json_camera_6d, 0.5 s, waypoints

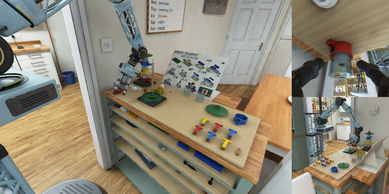R -196 -85 997, -55 78 30, 20 47 -86, 73, tips 0 -49 175, 30 122 159, 0 47 178, -30 121 160. Camera 471, 1 -88 -48
{"arm": {"position": [-0.196, -0.085, 0.997], "rotation": [0.810, 0.415, 0.414, 0.199, 0.470, -0.860], "gripper": 0.073, "thumb": [0.000, -0.049, 0.175], "index": [0.030, 0.122, 0.159], "middle": [0.000, 0.047, 0.178], "ring": [-0.030, 0.121, 0.160]}}

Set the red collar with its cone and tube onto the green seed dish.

{"arm": {"position": [-0.199, -0.064, 1.007], "rotation": [0.811, 0.414, 0.413, 0.198, 0.471, -0.860], "gripper": 0.074, "thumb": [0.000, -0.049, 0.175], "index": [0.030, 0.125, 0.157], "middle": [0.000, 0.047, 0.178], "ring": [-0.030, 0.123, 0.158]}}
